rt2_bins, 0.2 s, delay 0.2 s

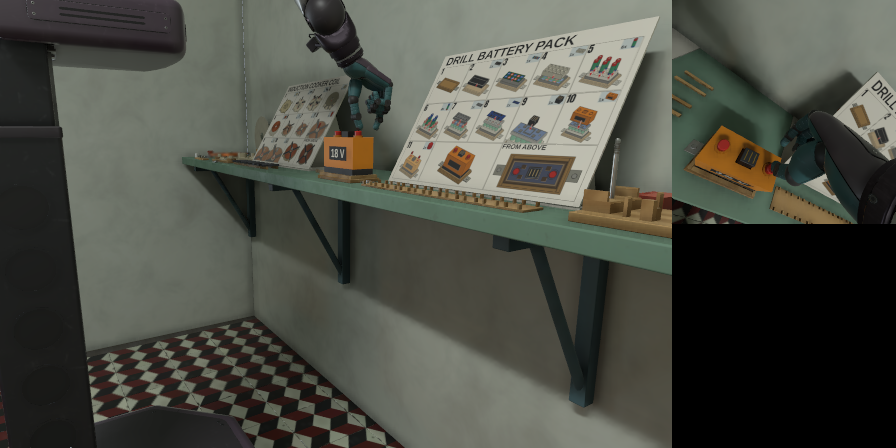R 537 -28 923, -1 0 -100, 100 -3 -1, 15, tips 15 25 125, 15 67 125, 7 43 74, -10 40 66, -22 39 59. Base. Camera -66 -871 907, 52 83 -19, 85 -53 0

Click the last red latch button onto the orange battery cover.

0 110 128 151 128 128 128 188 128 128 128 128 128 128 128 128 128 128 128 128 128 128 128 128 128 128
